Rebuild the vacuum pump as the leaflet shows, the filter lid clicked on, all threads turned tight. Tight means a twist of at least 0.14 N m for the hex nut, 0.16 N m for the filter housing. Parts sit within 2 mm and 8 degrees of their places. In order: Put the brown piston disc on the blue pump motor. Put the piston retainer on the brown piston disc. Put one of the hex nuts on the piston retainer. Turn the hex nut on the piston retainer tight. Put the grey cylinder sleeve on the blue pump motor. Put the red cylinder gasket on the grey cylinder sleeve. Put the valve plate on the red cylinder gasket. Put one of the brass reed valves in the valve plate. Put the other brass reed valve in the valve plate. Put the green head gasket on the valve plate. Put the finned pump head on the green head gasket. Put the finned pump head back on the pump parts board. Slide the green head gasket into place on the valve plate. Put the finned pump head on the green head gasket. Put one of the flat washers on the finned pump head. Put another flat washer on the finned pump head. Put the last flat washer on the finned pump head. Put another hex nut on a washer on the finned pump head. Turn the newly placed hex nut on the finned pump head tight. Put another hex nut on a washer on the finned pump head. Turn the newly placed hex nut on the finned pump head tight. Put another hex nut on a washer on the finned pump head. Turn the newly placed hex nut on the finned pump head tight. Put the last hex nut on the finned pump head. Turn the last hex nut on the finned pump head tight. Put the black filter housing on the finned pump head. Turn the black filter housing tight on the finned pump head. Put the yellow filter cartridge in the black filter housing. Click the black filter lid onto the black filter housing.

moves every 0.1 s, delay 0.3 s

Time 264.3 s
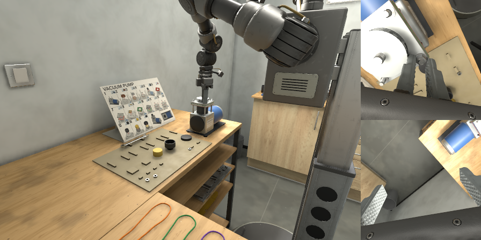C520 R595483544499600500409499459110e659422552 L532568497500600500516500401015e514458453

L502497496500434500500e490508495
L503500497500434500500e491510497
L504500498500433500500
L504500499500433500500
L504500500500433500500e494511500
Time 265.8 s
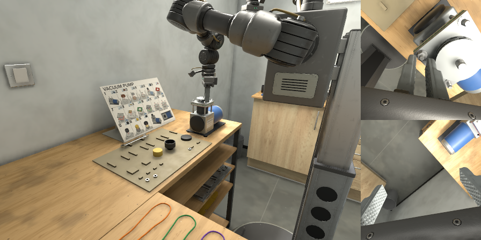C520 R595483544499600500409499459110e659422552 L535568498500600500485500599015e504473451

hold
hold
L500500500500500500493
hold
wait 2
L500500499500514500500
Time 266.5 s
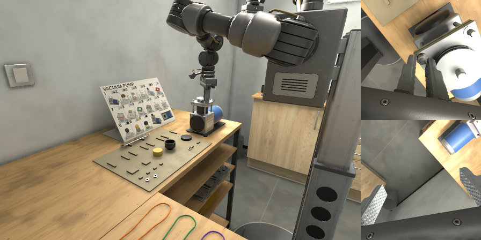C520 R595483544499600500409499459110e659422552 L534568498500600500484500599014e504475451

L500500498500538500496
L500500497500557500500
L499500497500564500500e506486500
L499500497500566500500
L498500498500567500500
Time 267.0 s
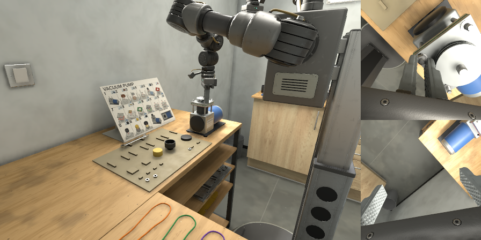C520 R595483544499600500409499459110e659422552 L534569498500600500516500599012e504473451

L498500499500567501500
L498500499500566501500e508486502
L498500500500566500500
L498500501500566500500
L498500501500566500500e510487502
